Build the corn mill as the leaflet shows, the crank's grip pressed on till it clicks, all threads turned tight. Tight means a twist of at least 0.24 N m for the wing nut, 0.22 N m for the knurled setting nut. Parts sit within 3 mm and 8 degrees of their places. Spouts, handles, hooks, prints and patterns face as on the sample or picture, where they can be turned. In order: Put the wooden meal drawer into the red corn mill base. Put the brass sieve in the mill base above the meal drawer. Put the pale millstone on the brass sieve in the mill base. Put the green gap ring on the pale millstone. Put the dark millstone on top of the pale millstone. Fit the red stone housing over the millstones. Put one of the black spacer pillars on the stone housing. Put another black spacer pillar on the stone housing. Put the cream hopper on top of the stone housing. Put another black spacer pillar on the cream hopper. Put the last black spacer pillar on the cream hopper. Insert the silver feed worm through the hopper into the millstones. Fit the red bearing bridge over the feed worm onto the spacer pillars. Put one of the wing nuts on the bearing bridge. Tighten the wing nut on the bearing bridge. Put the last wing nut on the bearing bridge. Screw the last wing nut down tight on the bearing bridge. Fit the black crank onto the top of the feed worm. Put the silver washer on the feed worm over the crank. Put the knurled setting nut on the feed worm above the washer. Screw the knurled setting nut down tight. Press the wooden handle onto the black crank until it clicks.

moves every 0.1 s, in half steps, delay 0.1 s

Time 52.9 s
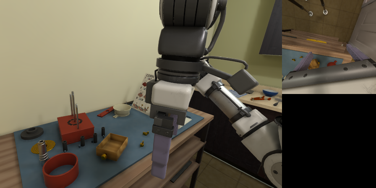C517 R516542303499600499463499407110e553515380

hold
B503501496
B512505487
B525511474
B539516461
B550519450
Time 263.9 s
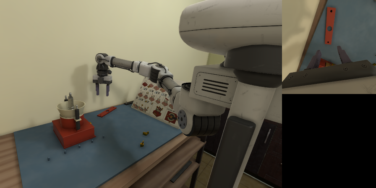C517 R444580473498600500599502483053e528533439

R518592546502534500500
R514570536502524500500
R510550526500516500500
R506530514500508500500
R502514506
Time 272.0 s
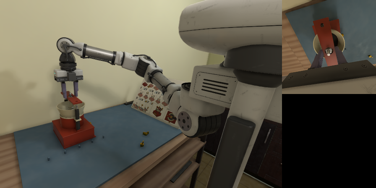C517 R420559411498600501573501568038e508519427

hold
R500496500
R500494498
R500494498502498500500
hold
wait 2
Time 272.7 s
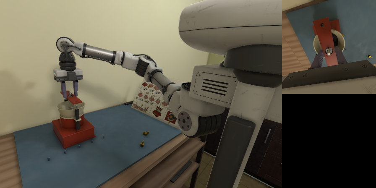C517 R420558410498600502573500569038e508519427

R500502500
R502506498
R502510498
R500510500
R500508500
R500508500
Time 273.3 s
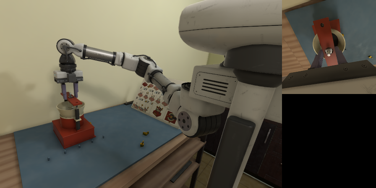C517 R420561410498600502573501569038e508520427

R500508500
R500510500
R500510500
R502510500
R500508500
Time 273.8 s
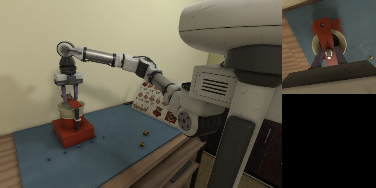C517 R420563410498600502573501569038e508521428

R500508500
R500508500
R500508500
R500508500
R500510500500500500500
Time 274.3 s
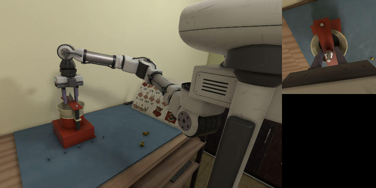C517 R420566410498600501573501569038e508522428

R500498500
hold
hold
hold
hold
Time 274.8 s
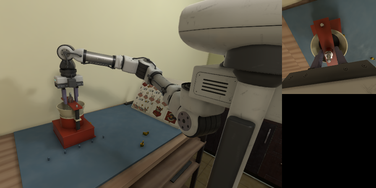C517 R420566410498600501573501569038e508522428

hold
R502498498
R504500498
R504500500
R506500500
hold
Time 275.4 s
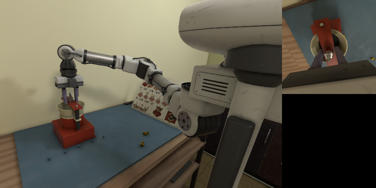C517 R420566410498600501573501568038e509522428

R506502498
R504502498500500498500
R502504500
R500504500
R500506500
hold
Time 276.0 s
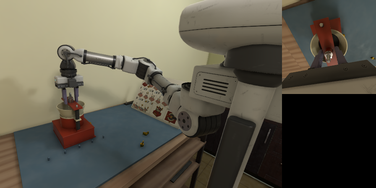C517 R420566410499600500573501568038e508523428

hold
R498502500502500502500
R496500500
R494500500
R494500500502500502500
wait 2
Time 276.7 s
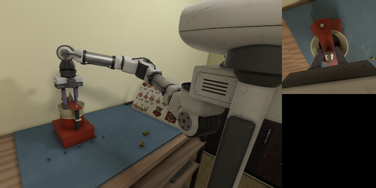C517 R420566410498600501573500568038e508523428

R498498500
R500500500
R502502500
hold
R502500500
hold
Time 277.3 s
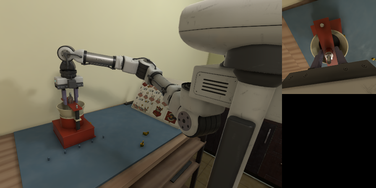C517 R420567410497600502573501568038e509523428

R502500498
hold
hold
hold
R500502500500500498511
hold
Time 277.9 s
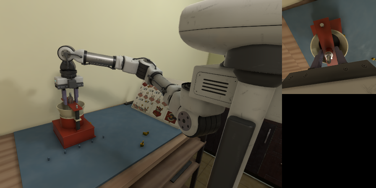C517 R420567410497600502573501568038e509523428

hold
R502502500
hold
hold
R500490500
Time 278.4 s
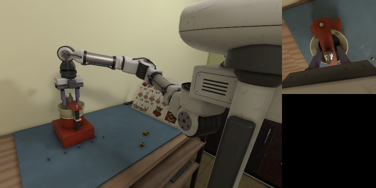C517 R420567410498600502573500568049e509523428

R500472498500500502500
R508452488
R526440472
R548452448500496500500
R570486424500490498500
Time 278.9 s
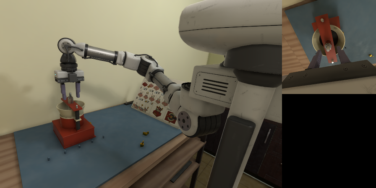C517 R425557405497600502573501569049e512517428

R584522408500484498500
R588544404498482498500
R588554404498480498500
R586560406498480498500e524524518
R584564406498478498500e512528514
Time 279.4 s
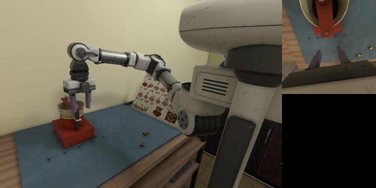C517 R447567382498600501561500579049e521518433

R580572410498478498500
R574584416498478498500
R566596422498480498500
R556598432498482498500
R544590446498486498500
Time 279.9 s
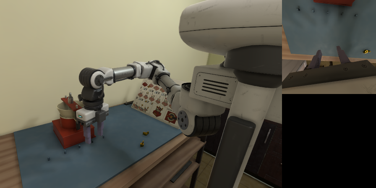C517 R465588362499600500546500589049e519526434

R532574460498490500500
R520556472498494500500
R512536484500496500500
hold
hold
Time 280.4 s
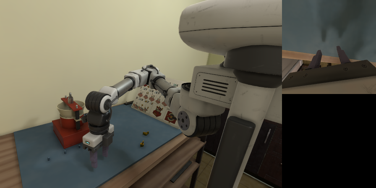C517 R470601355499600500541500591049e514530433

hold
R500500500
hold
B500497500
B500492500
B500485500
B500478500
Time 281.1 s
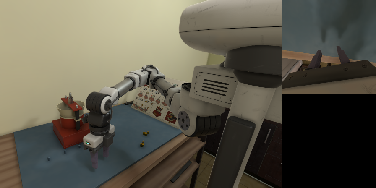C517 R471601357500600500541500591049e516530435

B499472500
B499467500
B499462501
B500459501
B500457501
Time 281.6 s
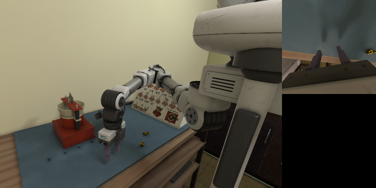C517 R482601367499600500541500591049e528530447

B500456500
B499456500
B499457500
B499459500
B500462500
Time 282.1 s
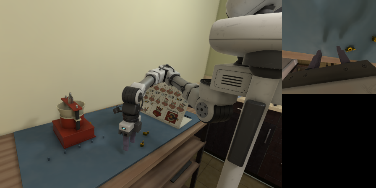C517 R498601383499600500541500591049e544530462

B500466501
B500471501
B499477500
B499484500
B500491500
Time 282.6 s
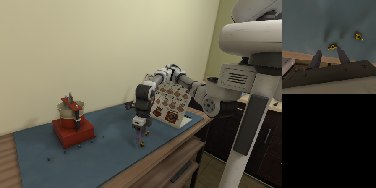C517 R509601394499600500541500591049e554530472

hold
hold
hold
hold
hold
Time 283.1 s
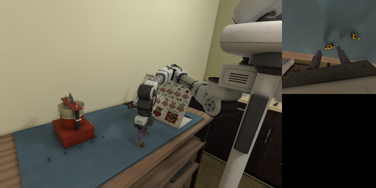C517 R510601394499600500541500591049e554530472

hold
R500514500500498500497
R502528502
R502540502500496500500
R502542502
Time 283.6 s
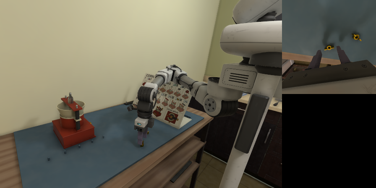C517 R510605395500600500539500592046e553532473

R500532500
R500520500
R500508500
hold
R500500500
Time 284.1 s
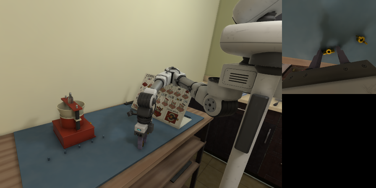C517 R510610395499600500539500592046e553535473

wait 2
R500500500500500500460
R500500500500500500460
R500500500500500500460
hold
R500500500500500500460
R500500500500500500490
R500494500500500500490
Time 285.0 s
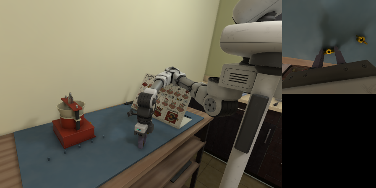C517 R510610395499600500539500592034e553535473

R500486500500500500490
R500476500
R500470500
R500474500
R500484500
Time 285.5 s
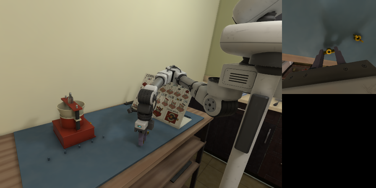C517 R510605395499600500539500592034e554532473

R500494500
hold
hold
R488488492500490500500
R476474484500478500500
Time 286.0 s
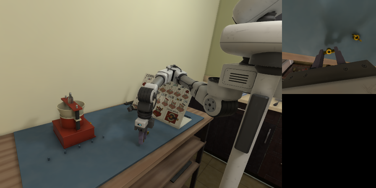C517 R509603394499600500537500593034e553531472

R462460476500462500500
R454452470500450500500
R446442468500436500500
R440438466500428500500
R436440472500422500500
